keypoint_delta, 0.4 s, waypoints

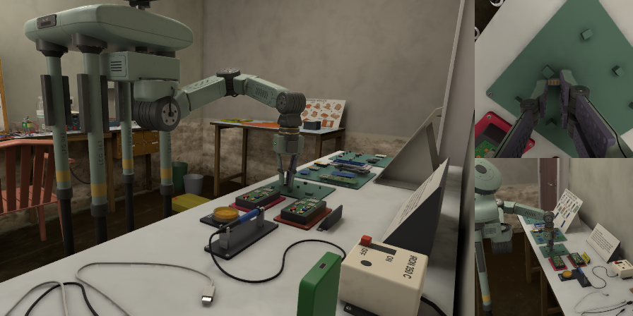R 164 269 948, 0 100 0, 99 0 15, 14. Base. Camera 289, 1 21 98, 100 -3 0

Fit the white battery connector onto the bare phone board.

R499485498504500502495500499 B500500500
